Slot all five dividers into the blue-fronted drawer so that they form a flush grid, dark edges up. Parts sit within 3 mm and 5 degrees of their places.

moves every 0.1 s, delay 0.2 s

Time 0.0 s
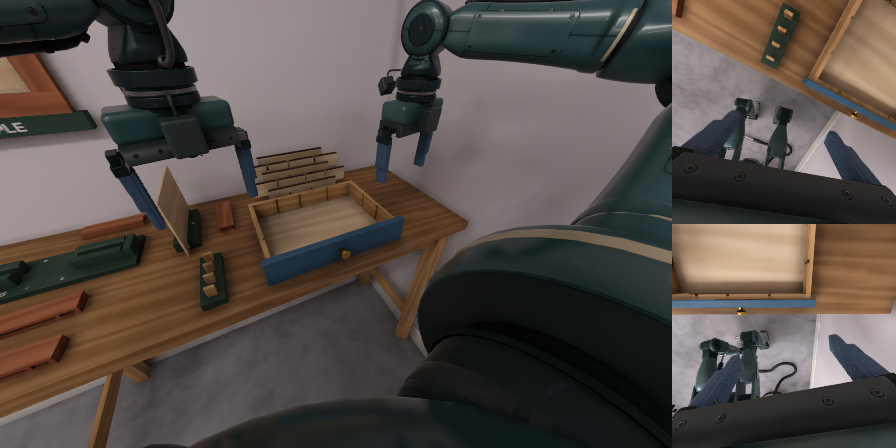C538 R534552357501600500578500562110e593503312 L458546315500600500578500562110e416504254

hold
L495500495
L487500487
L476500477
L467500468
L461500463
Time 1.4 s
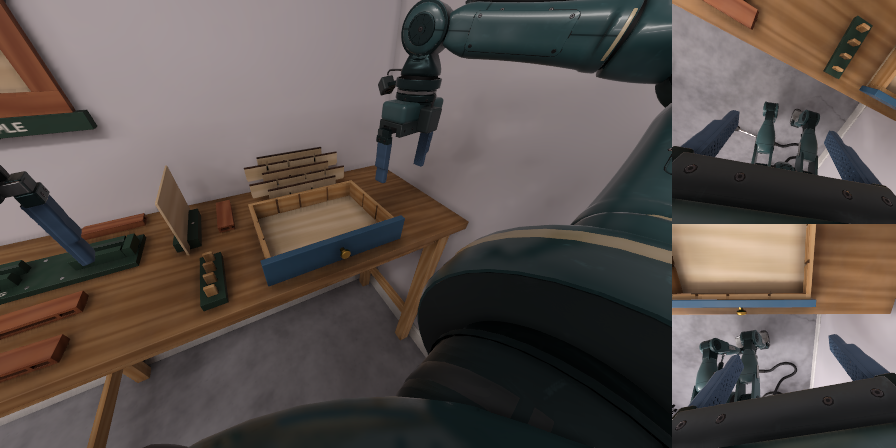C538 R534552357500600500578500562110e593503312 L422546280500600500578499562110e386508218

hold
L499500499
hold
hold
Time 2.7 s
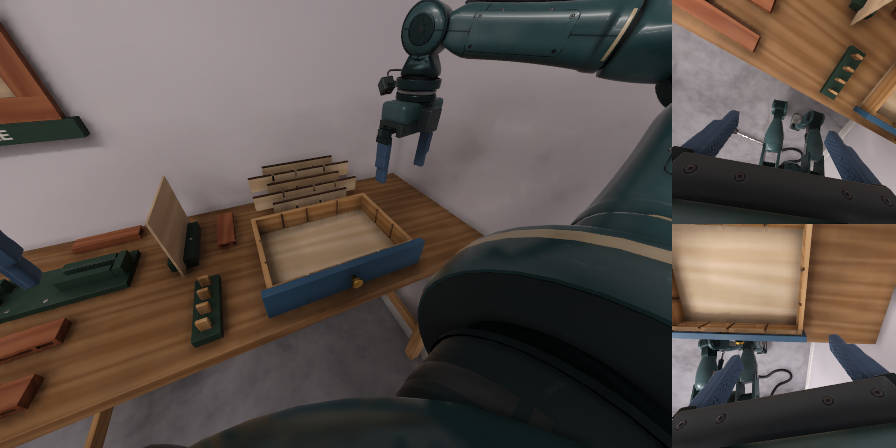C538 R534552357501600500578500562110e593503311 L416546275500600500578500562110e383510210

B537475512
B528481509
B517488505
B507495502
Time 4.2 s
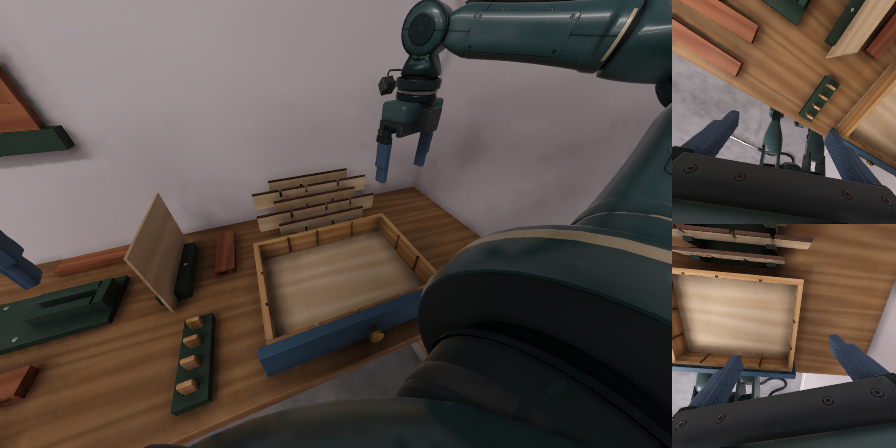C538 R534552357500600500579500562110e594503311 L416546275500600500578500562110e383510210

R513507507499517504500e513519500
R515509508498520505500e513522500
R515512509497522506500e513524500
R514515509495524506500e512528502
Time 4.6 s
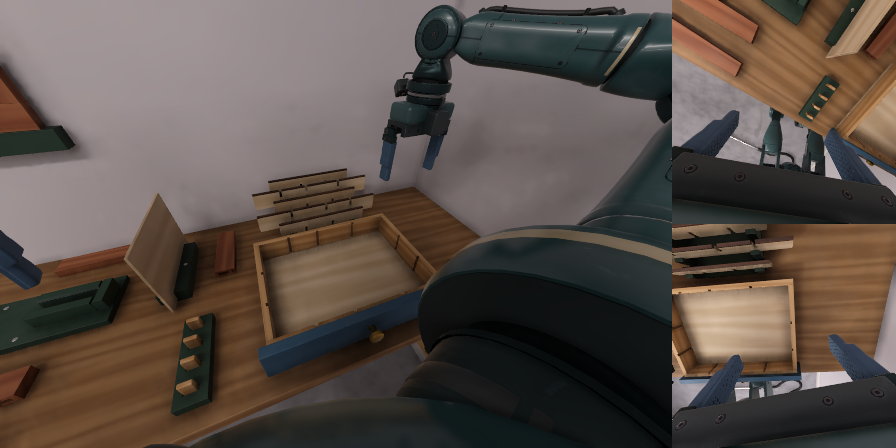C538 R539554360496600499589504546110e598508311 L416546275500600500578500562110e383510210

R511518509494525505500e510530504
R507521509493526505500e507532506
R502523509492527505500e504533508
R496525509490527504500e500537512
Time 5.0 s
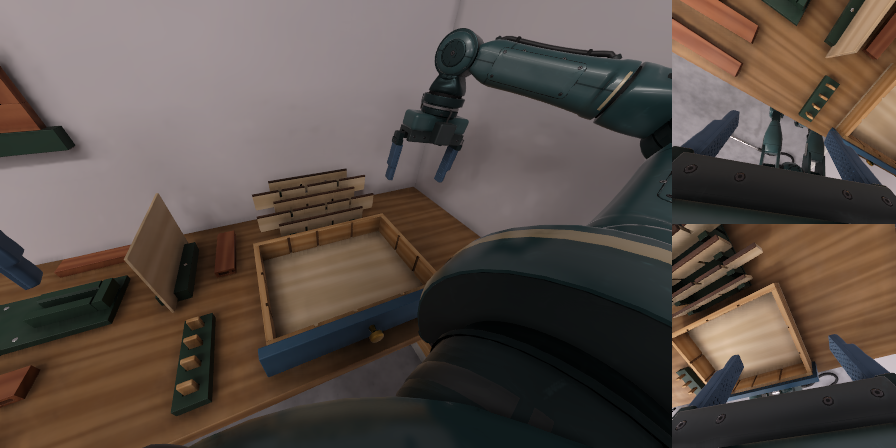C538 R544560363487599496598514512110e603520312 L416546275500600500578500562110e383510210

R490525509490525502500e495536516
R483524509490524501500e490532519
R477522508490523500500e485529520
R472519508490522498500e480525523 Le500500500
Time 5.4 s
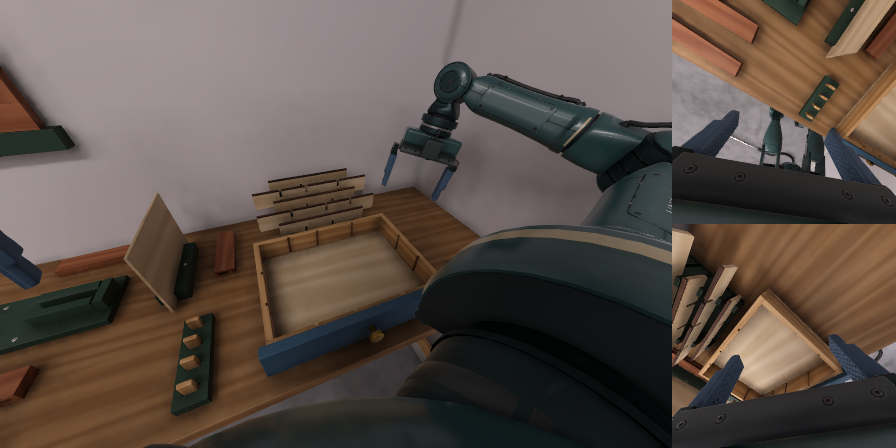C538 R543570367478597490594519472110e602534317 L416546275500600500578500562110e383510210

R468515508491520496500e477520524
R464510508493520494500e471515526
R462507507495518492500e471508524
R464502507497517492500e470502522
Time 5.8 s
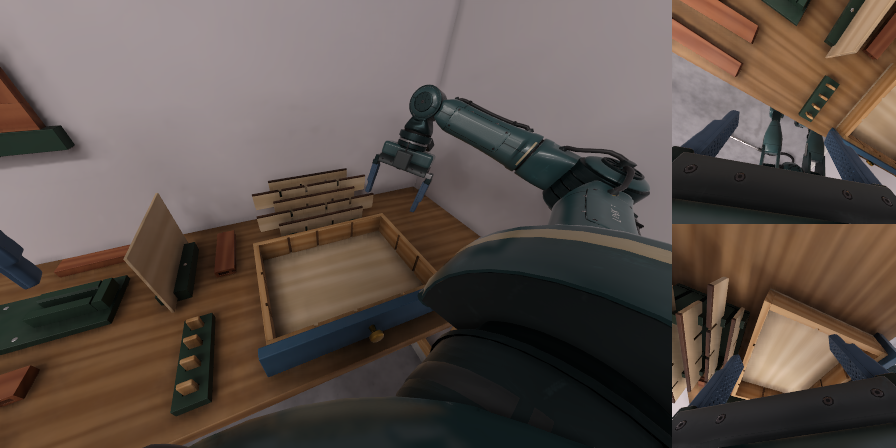C538 R532578370476596484581511442110e595545326 L416546275500600500578500562110e383510210

R466496506499516492500e470498520
R468494506501515491500e469493519
R471491506503514491500e473489515
R474489506504514491500e475488513
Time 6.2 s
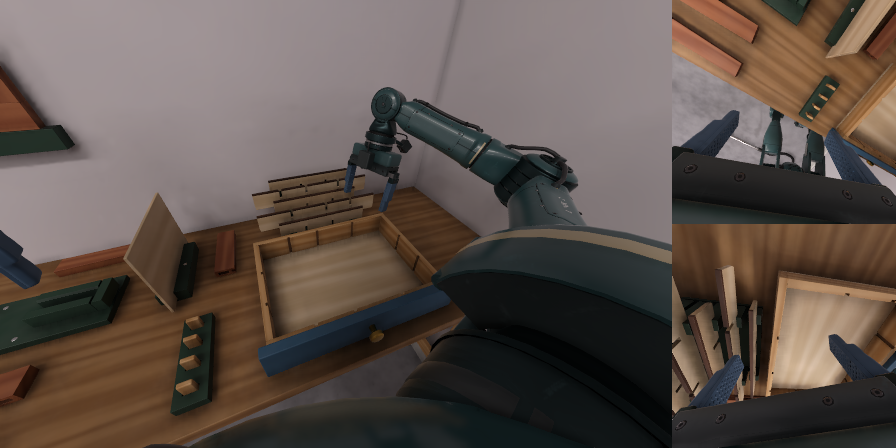C538 R515579374484598484562497422110e578546337 L416546275500600500578500562110e383510210

R478488505505512492500e477487510 Le500500500
R482488504506511493500e479486508
R486488504505509495500e483487506
R489490503505508496500e487490504
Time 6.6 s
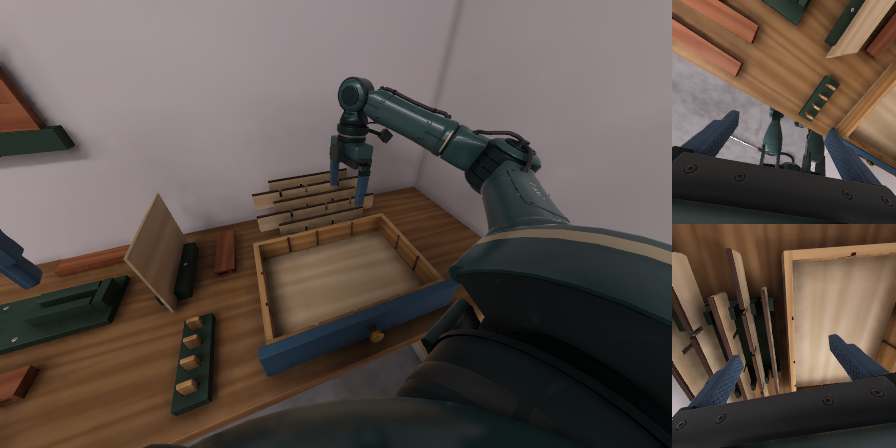C538 R505575376495600493546496411110e568540342 L416546275500600500578500562110e383510210

R491492503504506497500e491491502
R495495502503504498500e495494501
R497497501
hold
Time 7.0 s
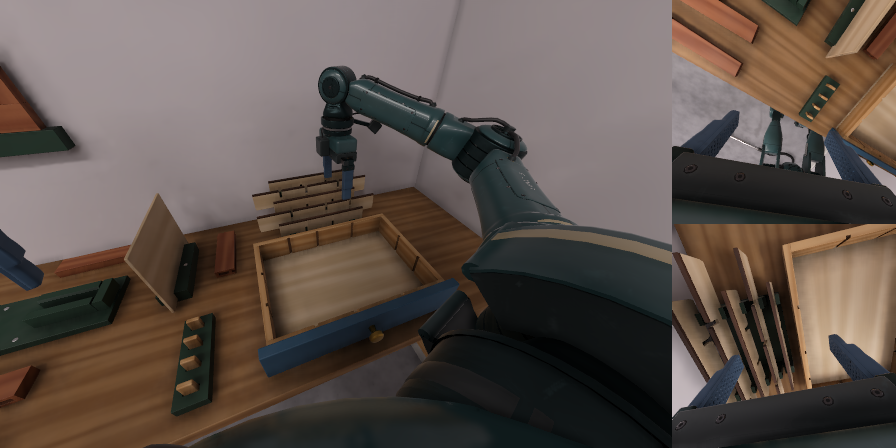C538 R500571377500600499536499407110e564536343 L416546275500600500578500563110e383510210

R500500500
hold
hold
R493502504500500500460
R486505508500500500460
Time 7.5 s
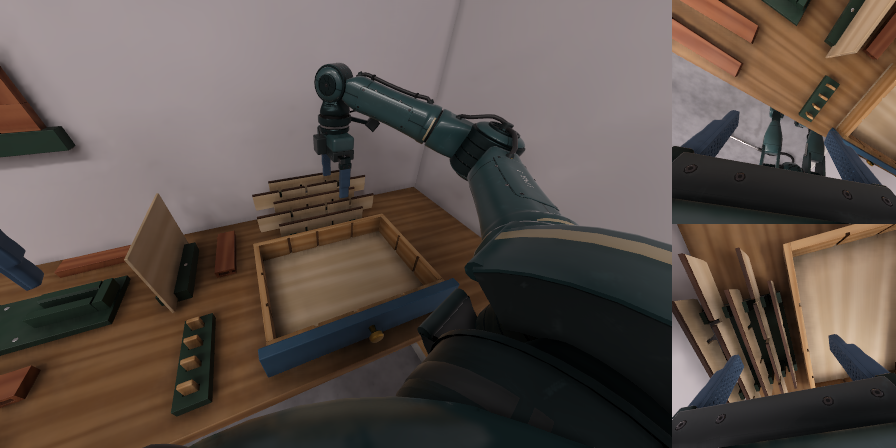C538 R500571377501600500535500406110e563537343 L416547275500600500578500562110e383510210

R482509510500500500460
R481513510500500500460
R483518509500500500460
R486521507500500500460
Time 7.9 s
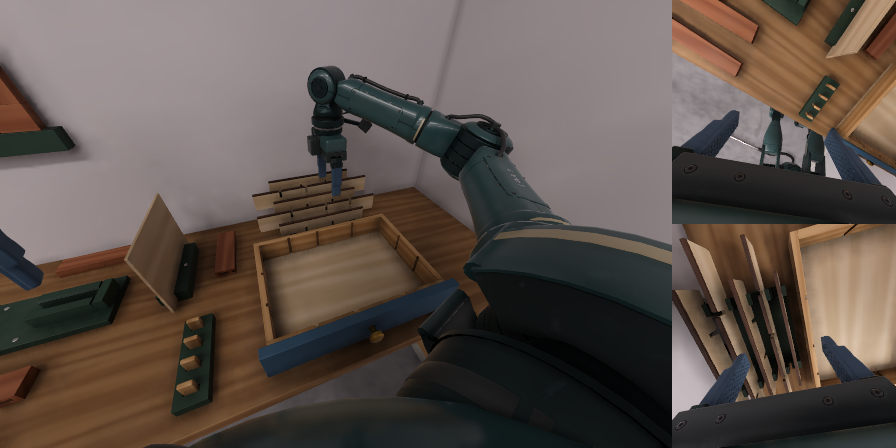C538 R495573380500600500535500406088e559537345 L416547275500600500578500562110e383510210

R492521505500500500460
R496517503500500500460
R499510501500500500464
hold
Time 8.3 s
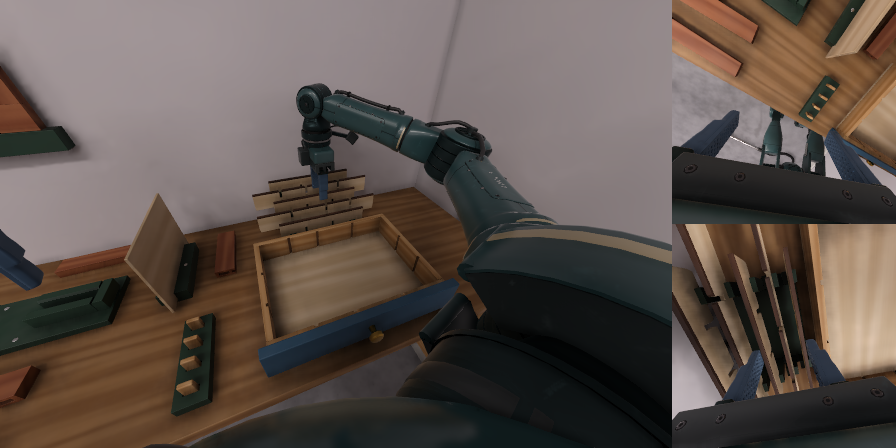C538 R489582383501600500535499406047e553540346 L416547275500600500578500562110e383510210

hold
hold
R500508499
R500516499
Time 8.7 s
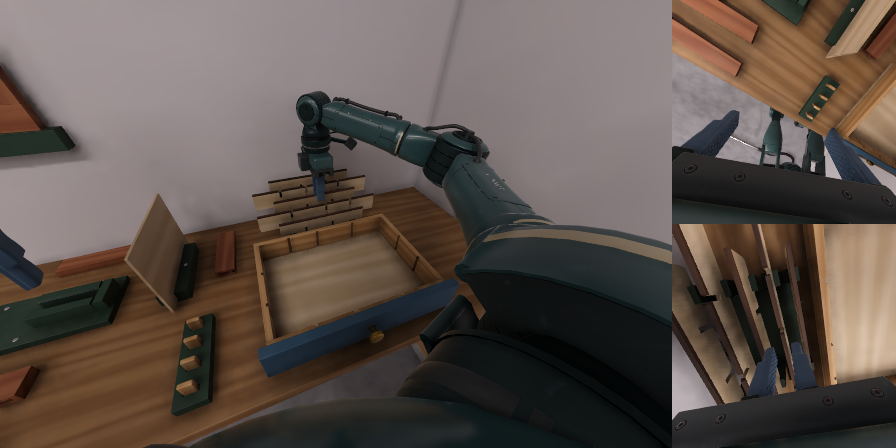C538 R489584383501600500535499406016e553541346 L416547275500600500578500562110e383510210

R501524499
R501525500e503506500
R501522500
R500515501
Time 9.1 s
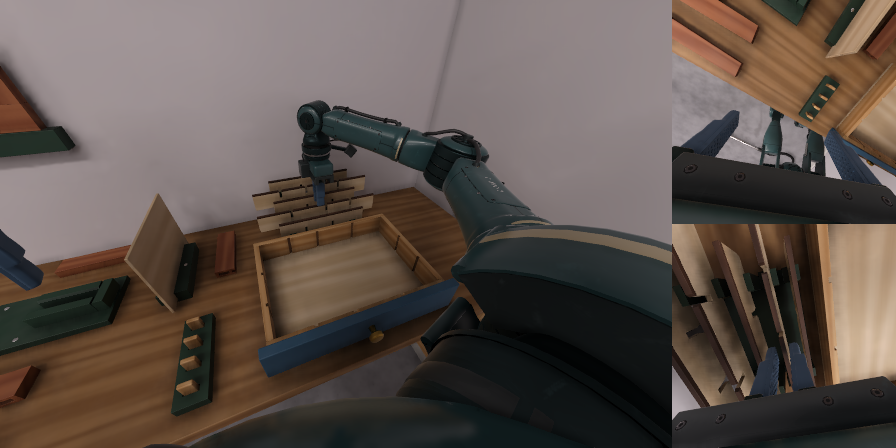C538 R489591383501600500535499406016e554544346 L416547275500600500578500562110e383511210

R500508500
hold
hold
R500500500500500500484
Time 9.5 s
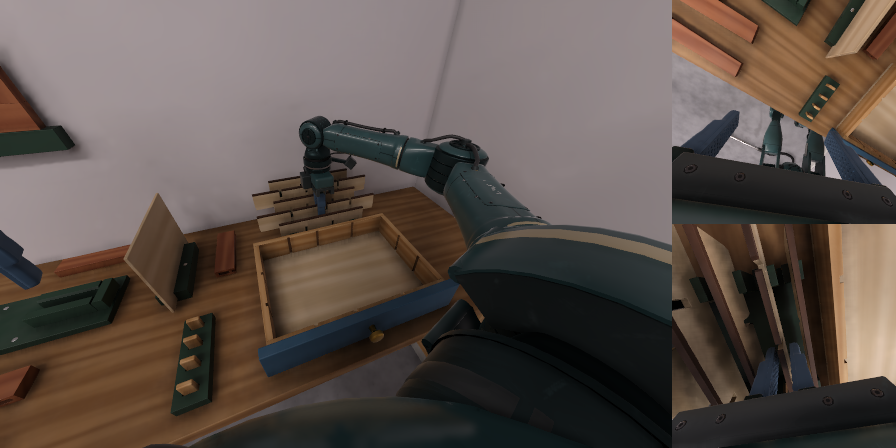C538 R489596383501600500535499406016e554545345 L416546275500600500578500562110e383510210

hold
hold
hold
hold
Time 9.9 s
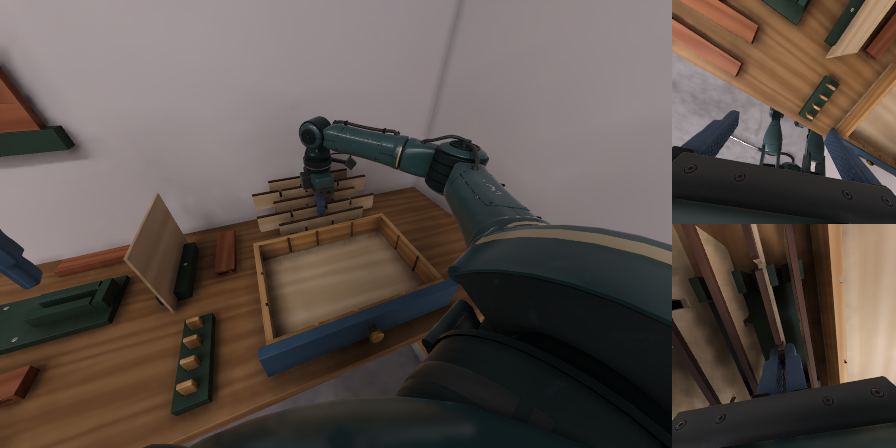C538 R489596383501600500535499406006e554545346 L416546275500600500578500562110e383510210

hold
R500491500
R500479499500499500500
R500464496500492500500
R502456492500483500500
R505455485500468500500
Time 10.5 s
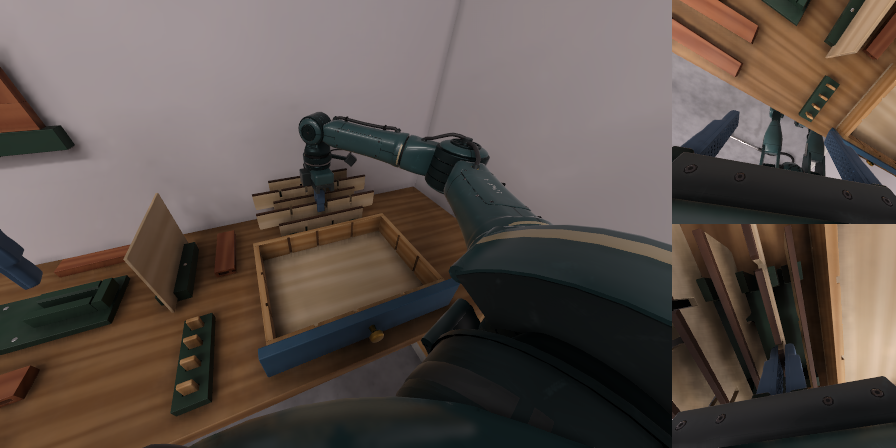C538 R489590383501600500537499407005e554542346 L416546275500600500578500562110e383510210

R508460478500456500500e512486497
R510470472500449500500e516488496
R510479469500447500500e516494496
R511488467500447499500e518497495
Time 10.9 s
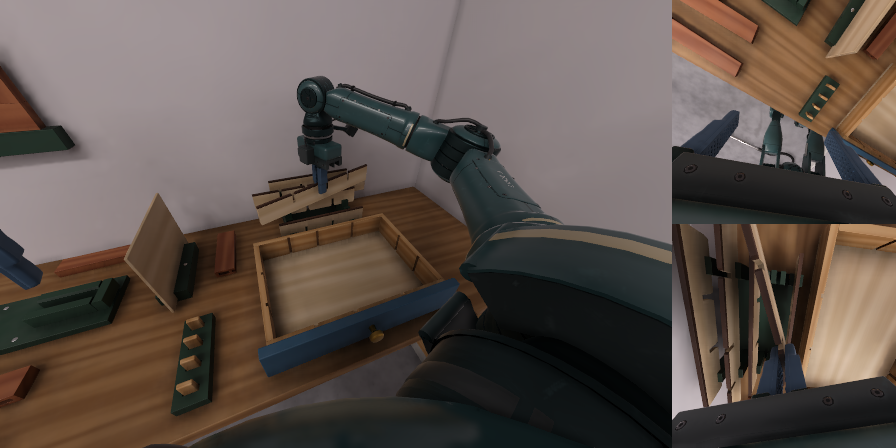C538 R491574377500600500571500430005e557538345 L416546275500600500578500562110e383510210

R511492466500447500500
R512497465499447500500
R512500464499447499500
R511502465500447499500
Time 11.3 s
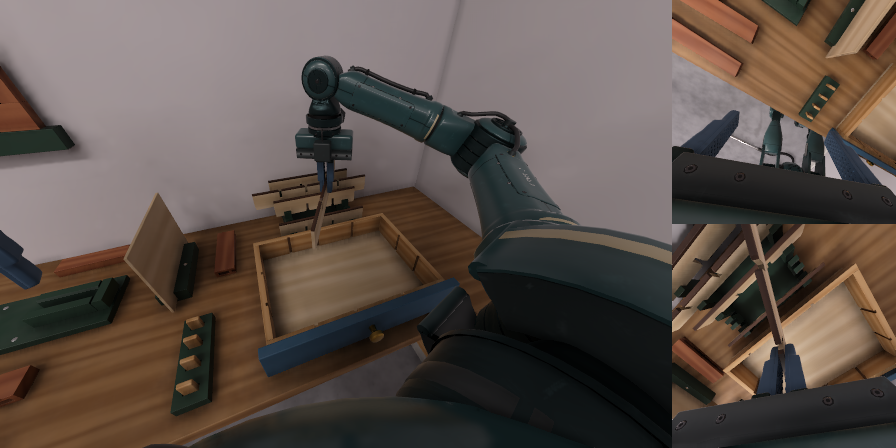C538 R496567362500600501600500509005e566536342 L416546275500600500578500562110e383510210

R511503465500447500500
R512505465499447500500
R512507465499447499500e514501494
R511510465500447499500
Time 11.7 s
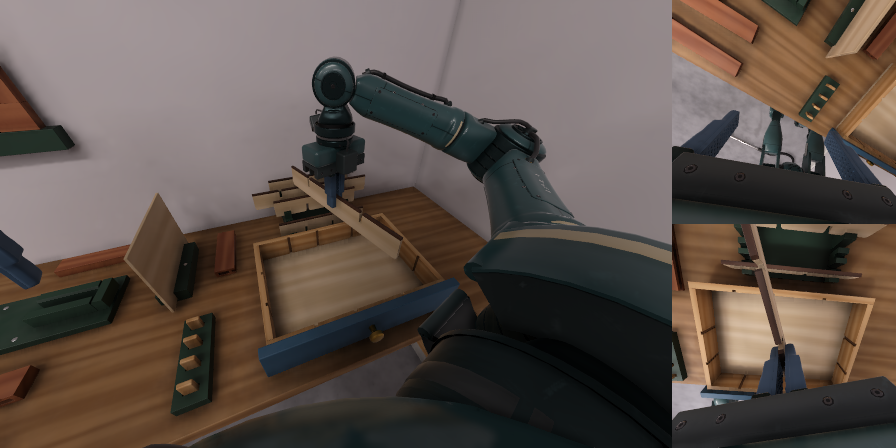C538 R500568349500600501572500570005e571537341 L416546275500600500578500562110e383510210

R511515465500448500500
R512526466499453500500
R510535470499462499500
R506534481500476500500
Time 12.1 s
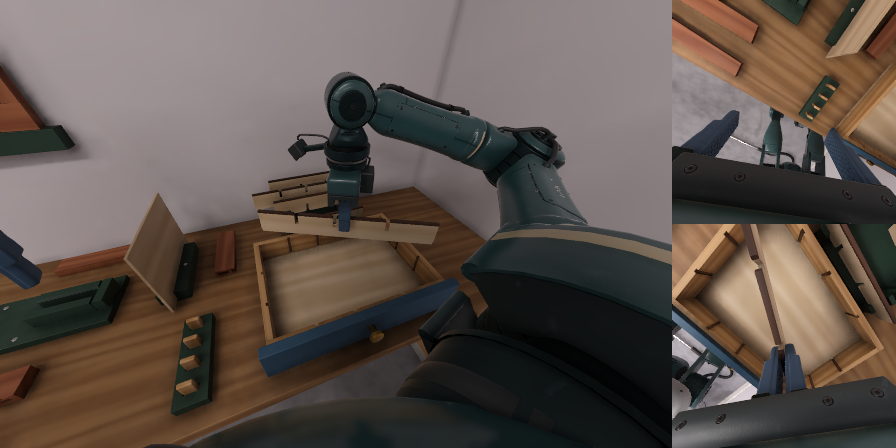C538 R505572334500600501503499600005e577539338 L416546275500600500578500562110e383510210

R503526491500489500500
R501514497
R500505500
hold
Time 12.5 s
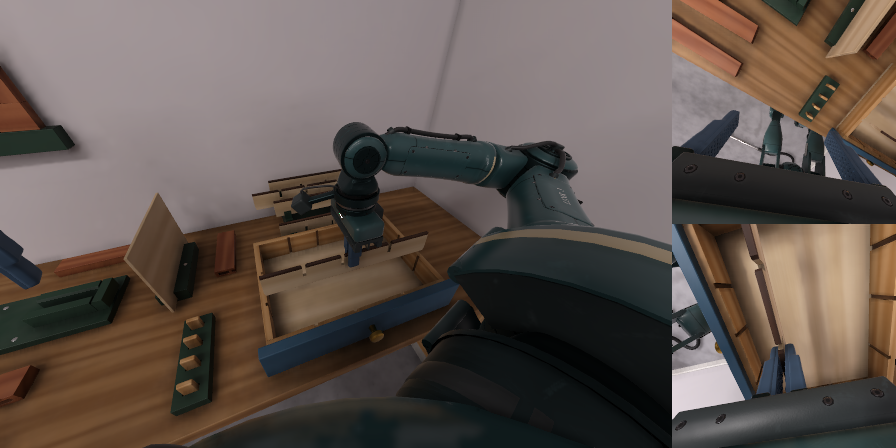C538 R508585325500600500465500594005e581543336 L416546275500600500578500562110e383510210

hold
R499504500
R498509500
R498510499
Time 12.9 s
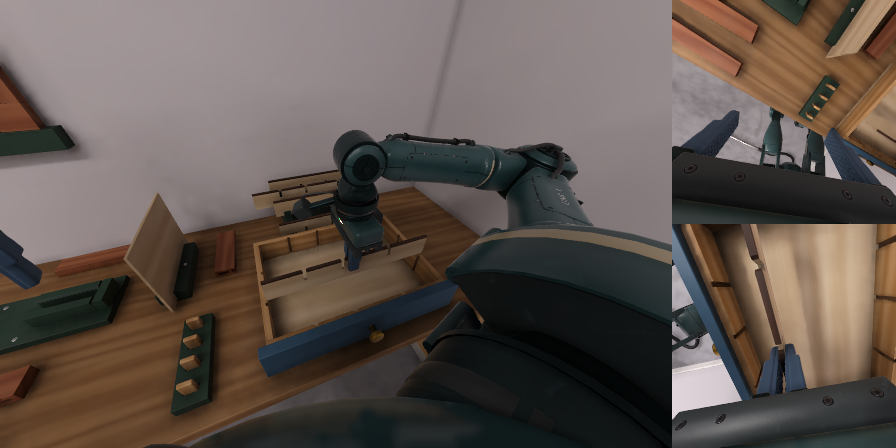C538 R508586325500600500465500594005e581543336 L416546275500600500578500562110e383510210

R499507500
R499504502
R499501503
R500500500
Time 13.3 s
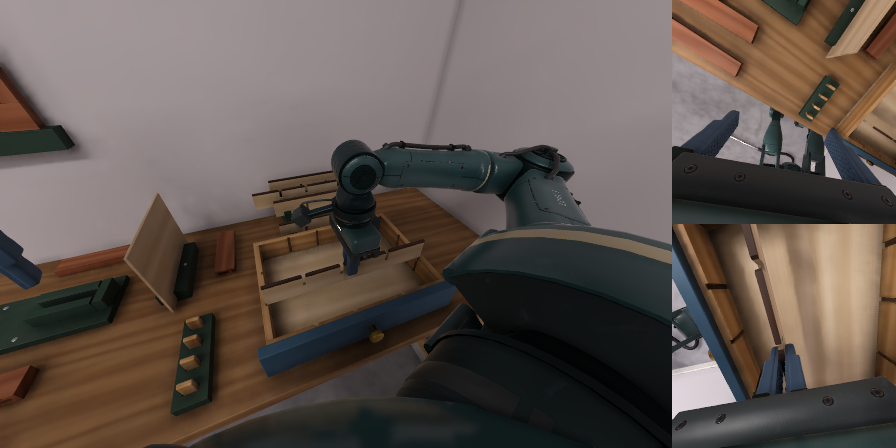C538 R507590325501600500465500594005e581544336 L416546275500600500578500562110e383510210

R501501497
R501506498
R500512501
R500520502
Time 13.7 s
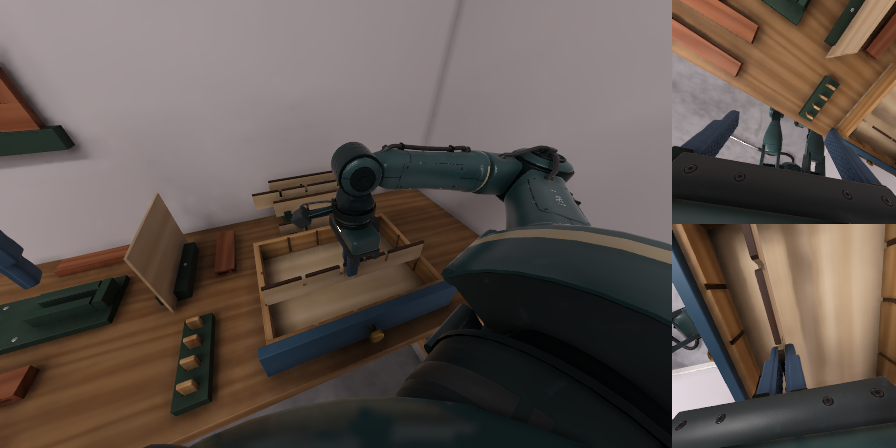C538 R508591324500600500465500594005e581544336 L416546275500600500578500562110e383510210

R500524501
R499522501
R499517501
R499511501
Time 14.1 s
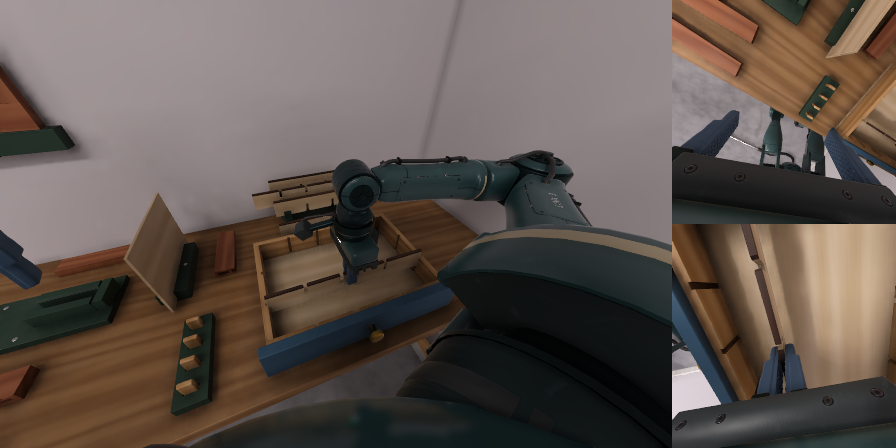C538 R508598325501600500465500594005e582547335 L416546275500600500578500562110e383510210

R500506501
R500503501
hold
hold
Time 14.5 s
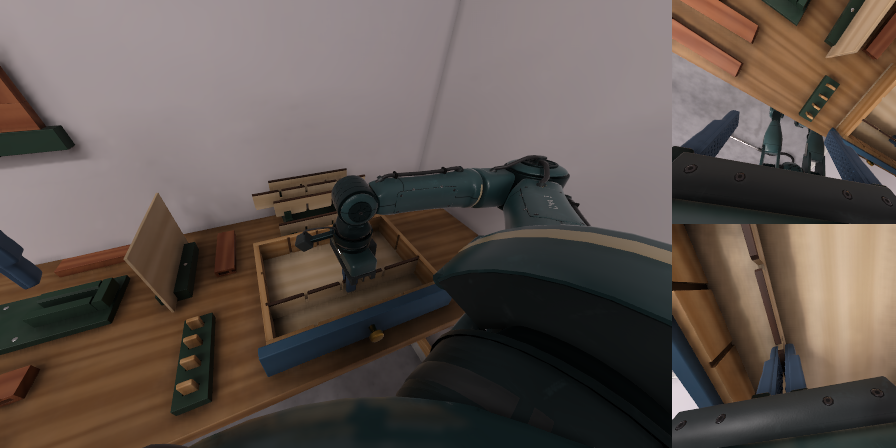C538 R508603325500600500465500594005e582548335 L416546275500600500578500562110e383510210

R500501501500500500511
hold
hold
R500500500
hold
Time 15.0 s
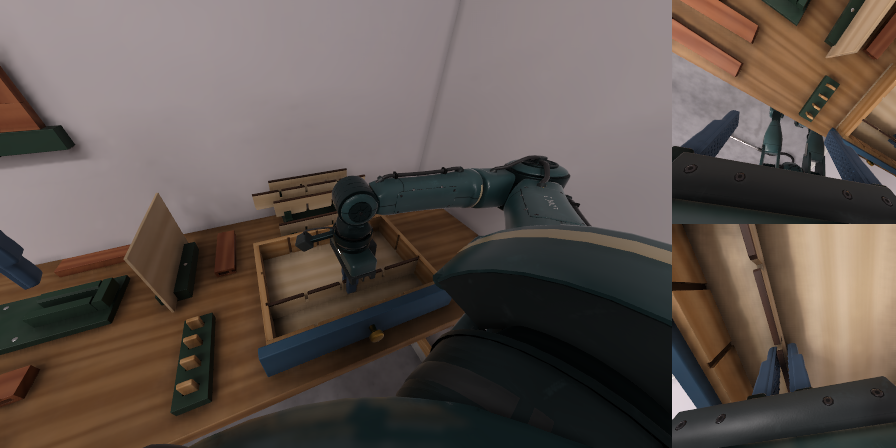C538 R508604325500600500465500594016e582548335 L416546275500600500578500562110e383510210

hold
R500488500e499492501
R500475501
R497465508
R494463517
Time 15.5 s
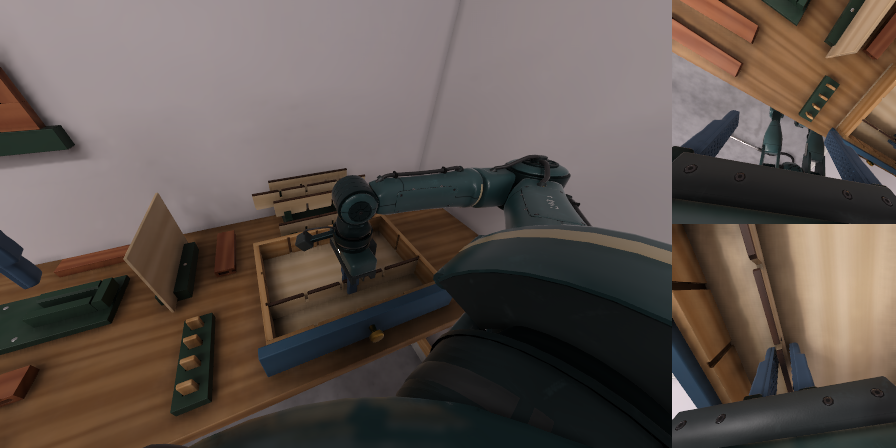C538 R507600325500600500465500594016e582545335 L416546275500600500578500562110e383510210

R489468531
R485476543
R483483550
R482486553
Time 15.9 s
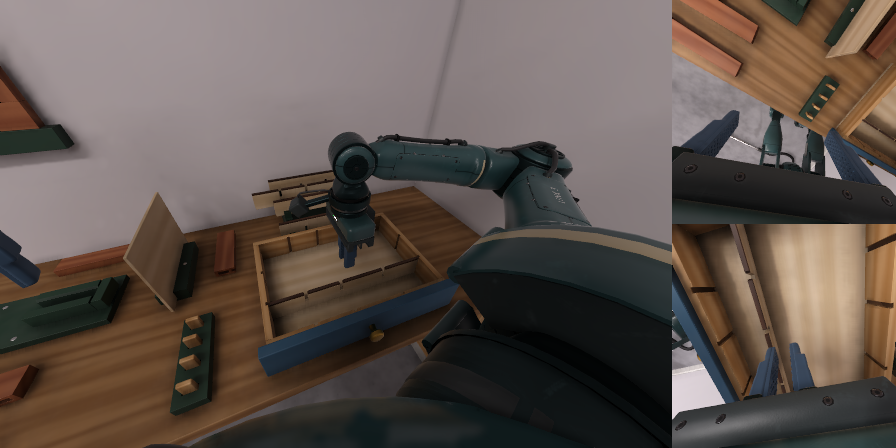C538 R504586335500600500465500594016e577543338 L416546275500600500578500562110e383510210

R482487553
R482487553
R482488554e472493509
R483488554
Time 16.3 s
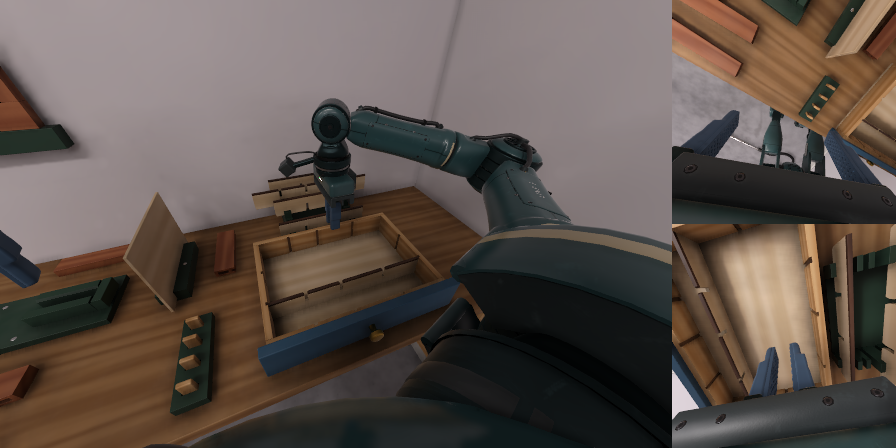C538 R498581354501600499465501594016e570542341 L416546275500600500578500562110e383510210

R482487554
R482488554501500501500
R482490553
R483493550502500500500
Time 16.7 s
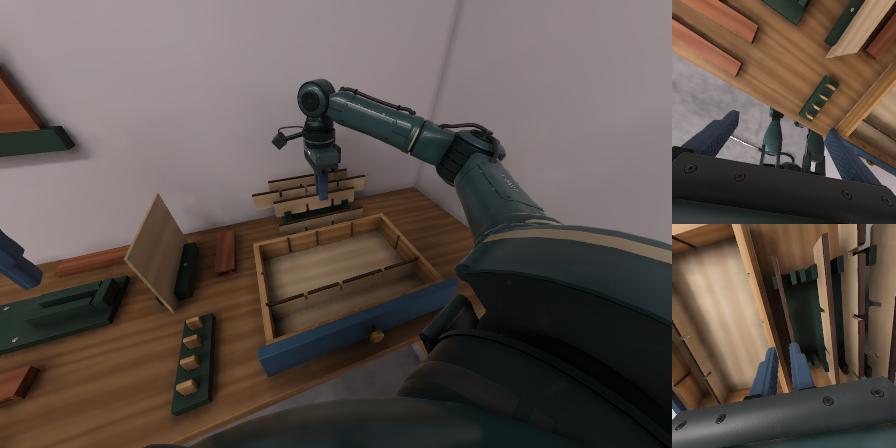C538 R491576376501600499465501594016e556540345 L416546275500600500578500562110e383510210

R487500538
R493507524
R498507512
hold
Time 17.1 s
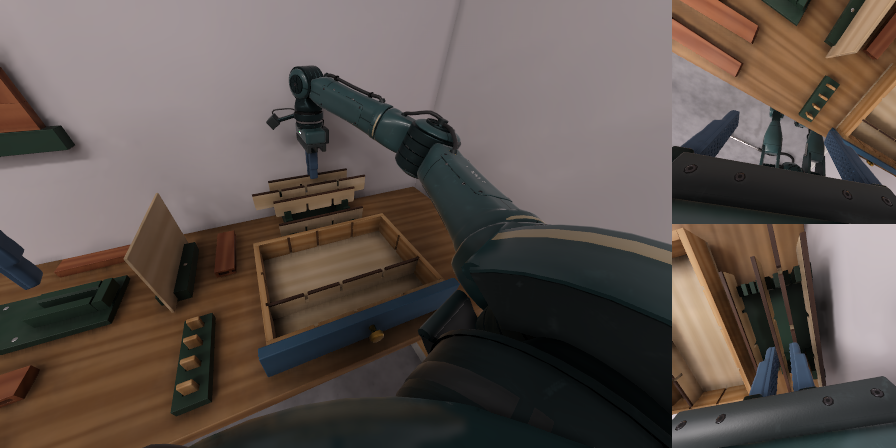C538 R484574396501600499465501594016e536536346 L416546275500600500578500562110e383510210

R499501501
hold
hold
R500508499
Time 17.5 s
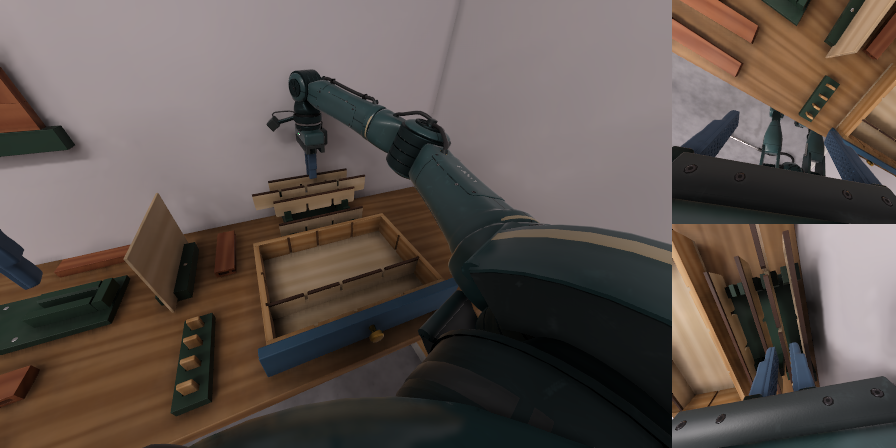C538 R483575398501600500465500594016e535536346 L416546275500600500578500562110e383510210

R500517499
R500524499
R500526500e503508502
R500523500
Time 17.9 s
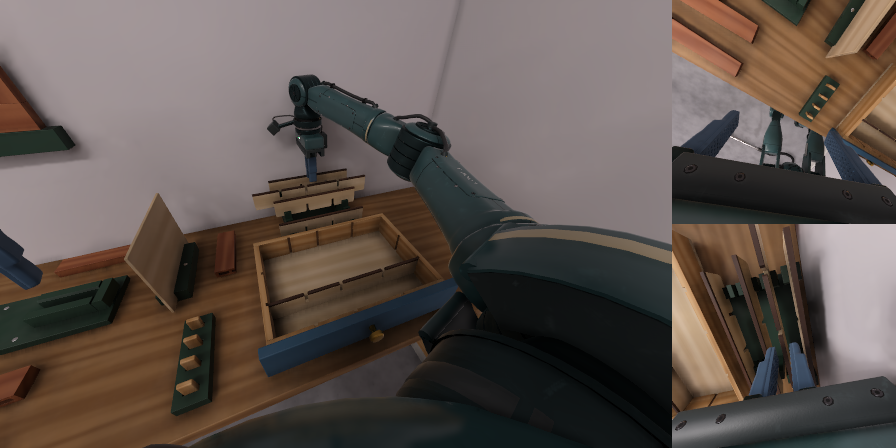C538 R483580398501600500465500594016e537539346 L416546275500600500578500562110e383510210

R500516500
R500509500
hold
R500500500500500499500
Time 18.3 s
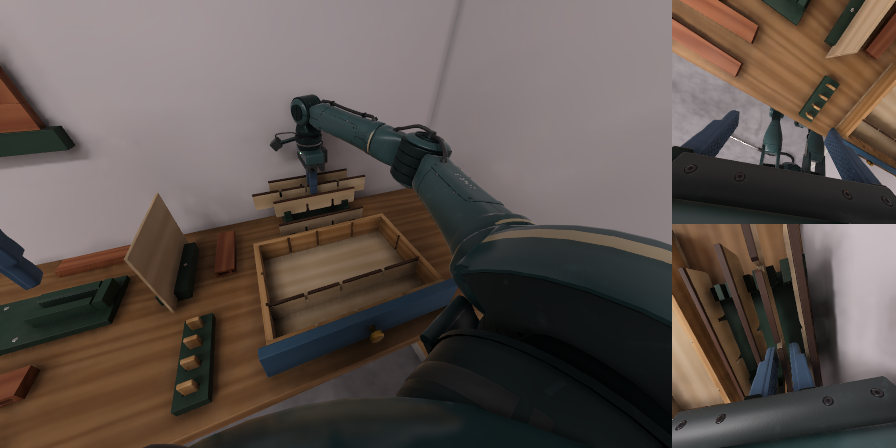C538 R483588397501600500465500594016e538541346 L416546275500600500578500562110e383510210

R500499500500500499484
hold
hold
hold
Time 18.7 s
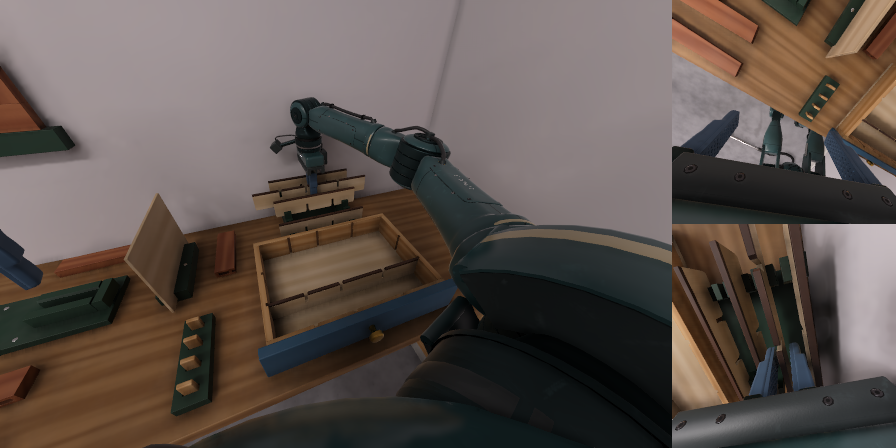C538 R483589398502600500465500594010e537542346 L416546275500600500578500562110e383510210

hold
hold
R500490501
R500480498
R503474488
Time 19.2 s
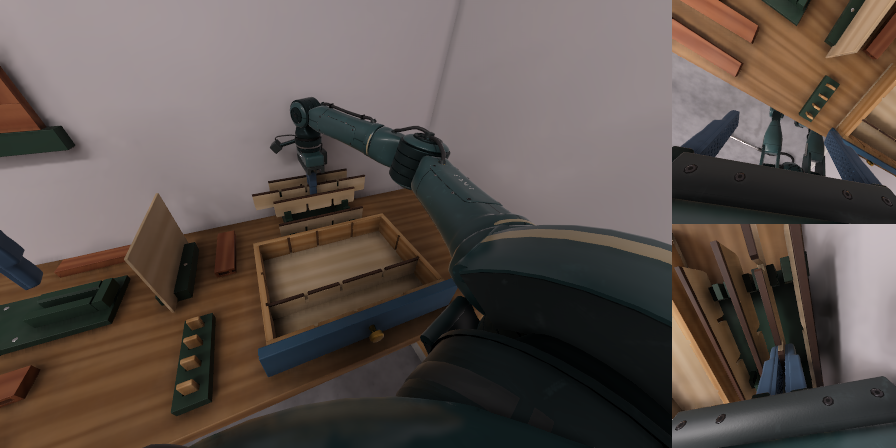C538 R483589397502600500465501594005e537542346 L416546275500600500578500562110e383510210

R508476476500500500500
R513486461
R516496450
R518504445e545506494
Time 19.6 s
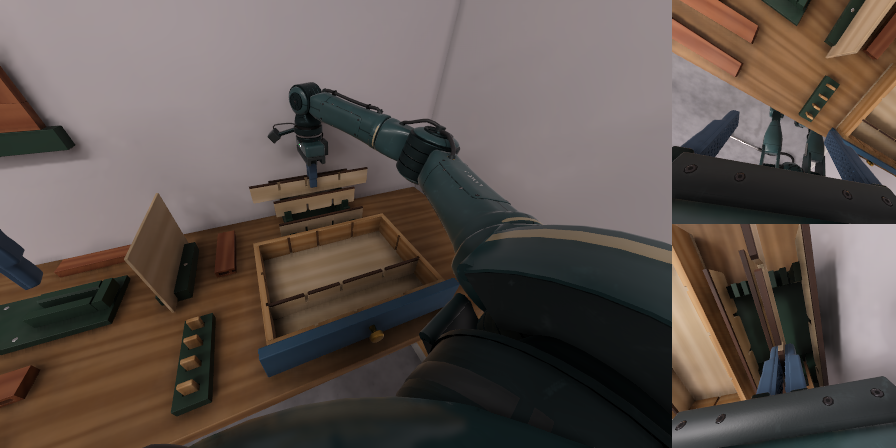C538 R485580393501600501465500594005e542539346 L416546275500600500578500562110e383510210

R519505444
R519507444
R518507444
R518508445
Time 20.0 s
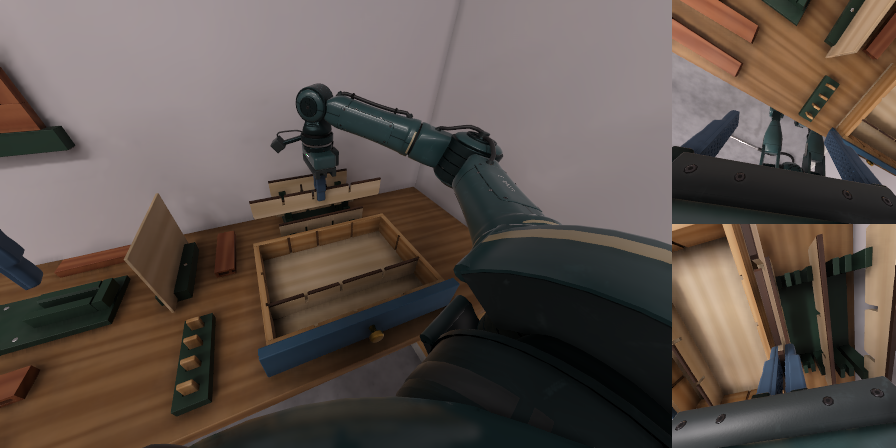C538 R492579369501600501465499594005e563542344 L416546275500600500578500562110e383510210

R517510448
R512514462
R507516477
R503511490
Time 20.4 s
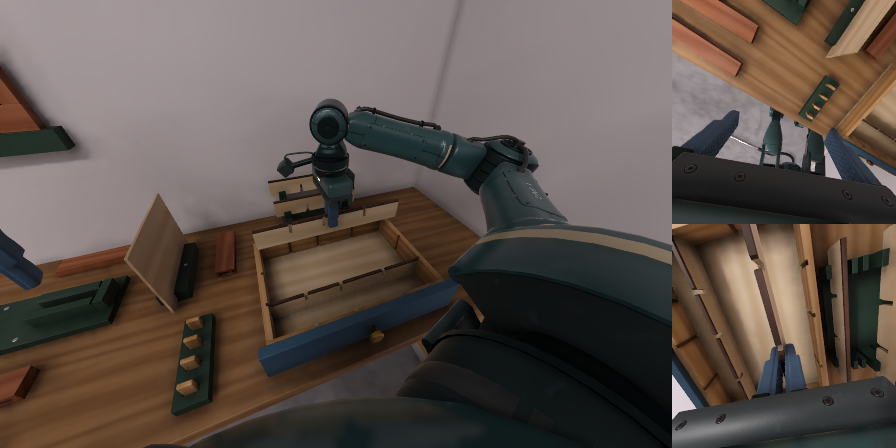C538 R499583347501600501465499594005e573544340 L416546275500600500578500562110e383510210

R501505496
hold
hold
R500506500
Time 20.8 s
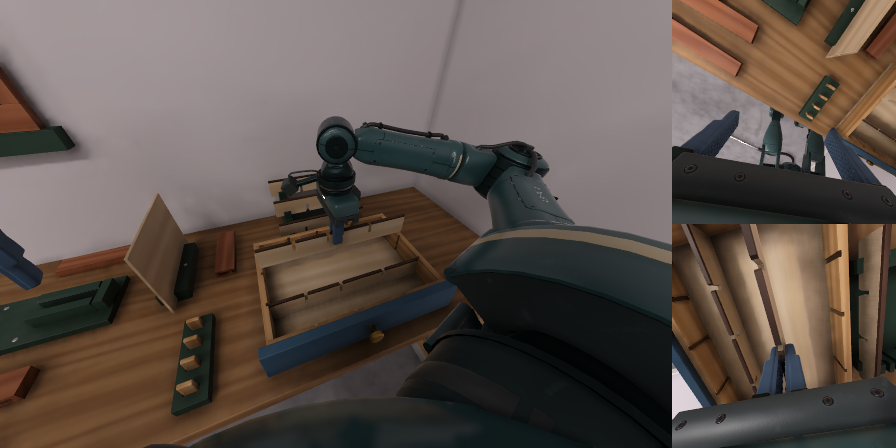C538 R501587343501600500465500594005e574544339 L416546275500600500578500562110e383510210

R500511500499500500500
R501512500
R500508500
R499504502
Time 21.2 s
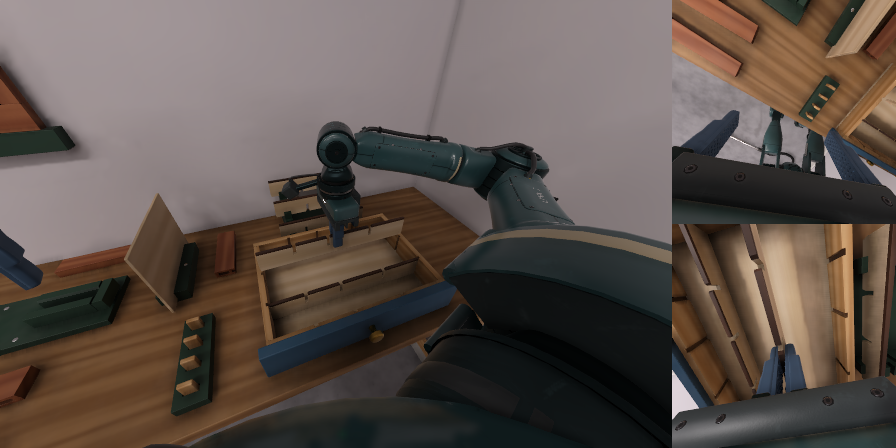C538 R501589343501600500465501594005e575545339 L416546275500600500578500562110e383510210

R499501503
R500501499
R502502496501500500500
R501506497
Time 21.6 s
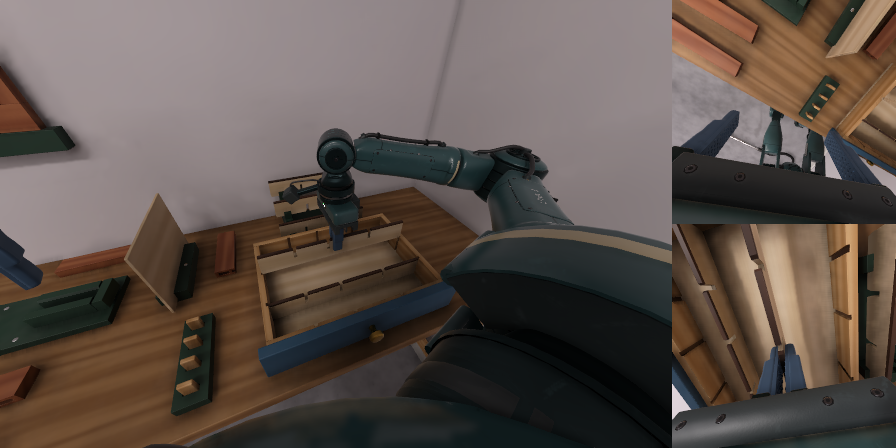C538 R501591343501600499465501594005e575546339 L416546275500600500578500562110e383510210

R500512500
R500520501e499501500
R500524501
R500521500
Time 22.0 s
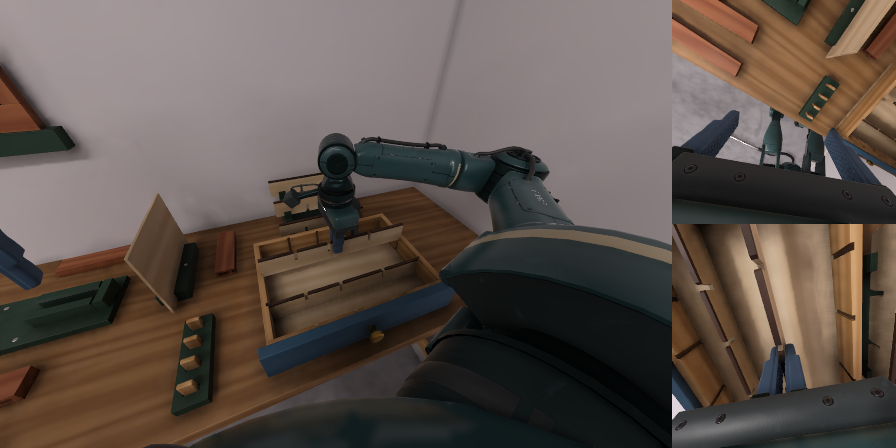C538 R501594343501600500465500594005e575547339 L416546275500600500578500562110e383510210

R499517500
R500512500
R500507500
R500503500
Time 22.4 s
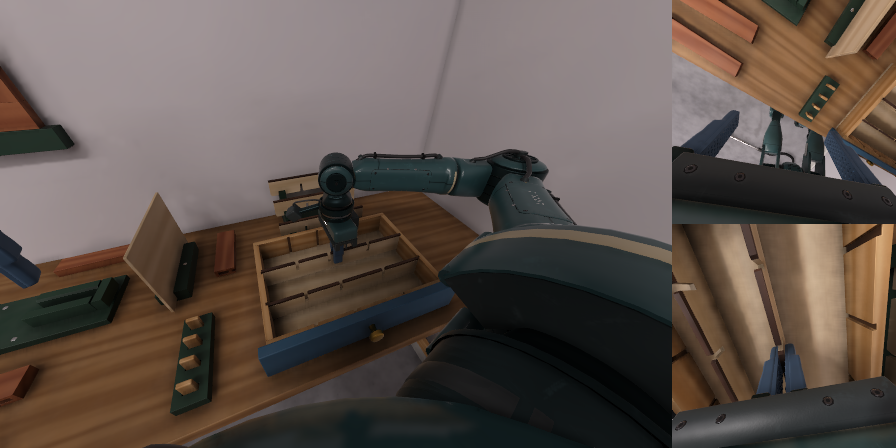C538 R501602343501600500465500594005e576548339 L416546275500600500578500562110e383510210

hold
hold
R500502500500500500511
hold
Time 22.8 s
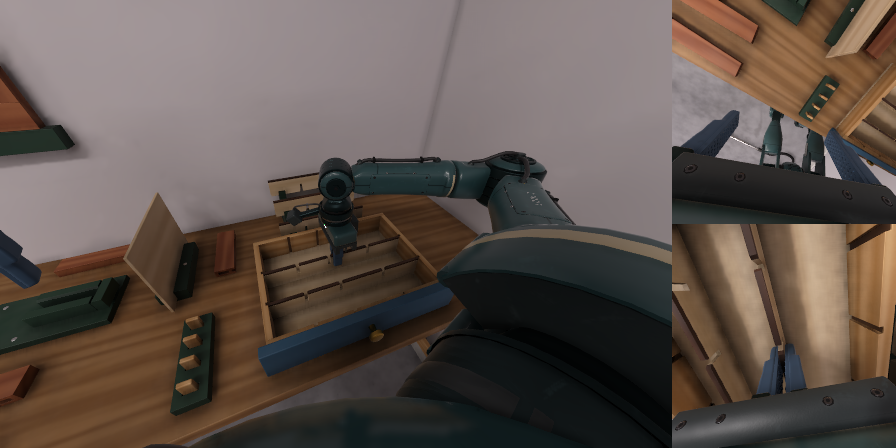C538 R501604343501600500465500594005e575548339 L416546275500600500578500562110e383510210

hold
hold
hold
hold
